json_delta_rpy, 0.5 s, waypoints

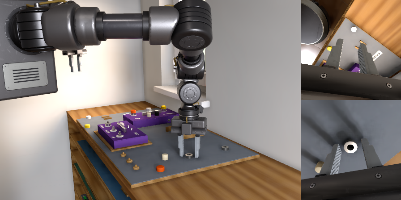R 482 -373 27, 0 0 -100, 55 -83 0, 40. L 450 374 263, 0 0 -100, 99 14 0, 30. Base. Camera -218 -1070 420, 60 77 -21, 78 -62 -4

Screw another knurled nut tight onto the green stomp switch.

{"right": {"position": {"x": 0.1, "y": 0.0, "z": -1.1}, "grip": 0.00}, "left": {"position": {"x": -0.1, "y": 0.2, "z": -0.1}}, "base": {"forward": -0.1, "left": 0.0, "turn_left": 0.0}}
